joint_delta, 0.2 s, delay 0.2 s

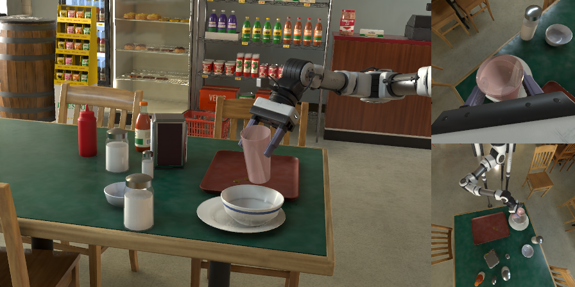R joints 67 75 -85 124 -102 62 -4, 723 81 876, 38 52 -76, 84 -53 6, 67. Torso joints 589. Camera 635 1314 1258, 14 -95 -29, -99 -16 5

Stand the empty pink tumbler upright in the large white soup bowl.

R557366424503447362425490
